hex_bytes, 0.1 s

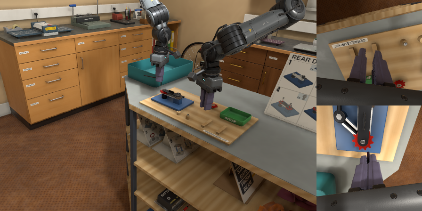R 23 427 1109, 0 100 0, -42 0 -91, 4. L 198 428 849, 0 100 0, -42 0 91, 16. Base. Camera 1409, 2 46 89, 100 -4 0

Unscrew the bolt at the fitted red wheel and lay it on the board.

7868427F98017FFA12FFF80080D80080080080ED50800800800
